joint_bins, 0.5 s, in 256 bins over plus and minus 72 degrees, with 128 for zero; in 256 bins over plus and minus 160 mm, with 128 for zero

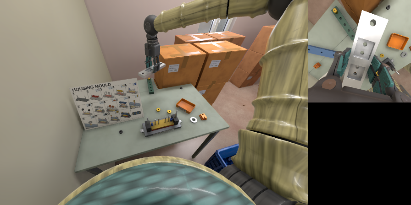R joints 135 31 47 96 127 74 -80, 765 -156 288, 0 0 -100, -82 -57 0, 56. Torso joints 574. Base. Head -13 46. Camera 129 -19 623, 68 -16 -72, -23 -97 0

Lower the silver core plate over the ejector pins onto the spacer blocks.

142 135 120 157 127 117 164 106 128 128 128 128 128 128
